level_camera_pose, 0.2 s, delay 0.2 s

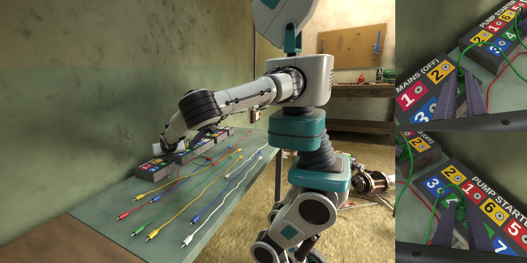R -58 381 1112, -71 70 -7, -10 0 99, 19. L -173 381 940, -22 61 76, 96 0 28, 13. Base. Camera 450, -2 27 96, 100 7 0
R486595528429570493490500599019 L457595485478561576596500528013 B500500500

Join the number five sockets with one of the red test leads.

R486595528429570493490500599028 L457594485478561576596500528028
